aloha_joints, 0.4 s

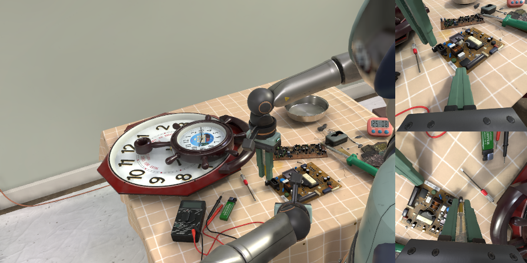R joints 96 73 -108 109 -92 78 -41, 390 -363 567, 0 0 -100, 97 -22 0, 12. L joints 73 -14 -113 88 19 -33 -110, 299 -302 537, 21 -80 -56, -97 -25 0, 0. Torso joints 24. Camera 115 408 1247, 44 -72 -53, -89 -44 -14
[1.274, -0.248, -1.972, 1.528, 0.326, -0.569, -1.922, 0.00, 1.677, 1.278, -1.889, 1.901, -1.611, 1.363, -0.722, 0.15, 0.024]

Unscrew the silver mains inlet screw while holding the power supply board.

[1.279, -0.254, -1.983, 1.521, 0.347, -0.570, -1.925, 0.00, 1.709, 1.290, -1.860, 1.913, -1.587, 1.416, -0.700, 0.00, 0.024]
